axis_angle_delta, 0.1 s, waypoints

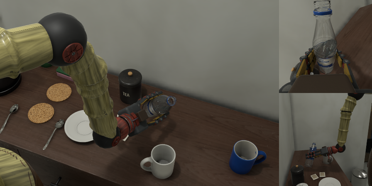R 644 211 119, 84 41 -35, 14 -80 -59, 60. Camera 240 -531 1118, 27 61 -74, 92 -40 1

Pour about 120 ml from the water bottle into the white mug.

position: -1.2 -0.3 0.0; rotation: 0.97 0.12 -0.21 4.8; gripper: 5.3
